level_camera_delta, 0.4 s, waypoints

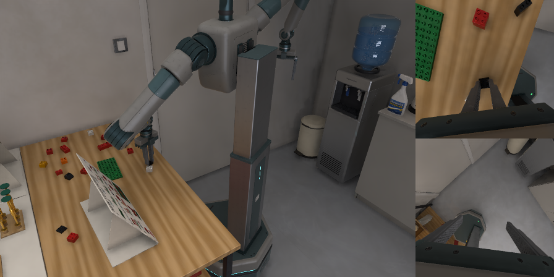R 450 704 1843, 0 100 0, 97 0 -26, 128. L -321 1010 1386, 0 100 0, 58 0 82, 25. Base. Camera 1030, 0 53 85, 100 0 0

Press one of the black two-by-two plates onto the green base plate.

R500500500499500499500 L492474495500502500475 B500500500
